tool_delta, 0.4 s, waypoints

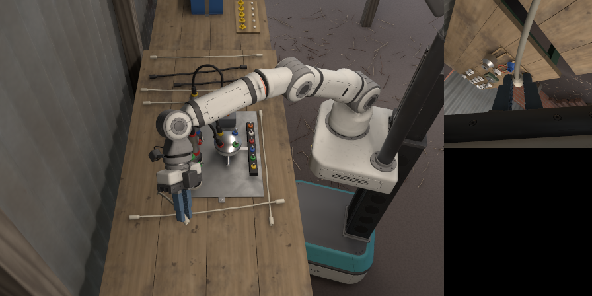R -92 867 495, 9 77 -64, 60 47 65, 14. Base. Camera 2057, 0 77 63, 100 0 0

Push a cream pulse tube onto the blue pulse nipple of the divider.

R399542447494499447486 B500500500
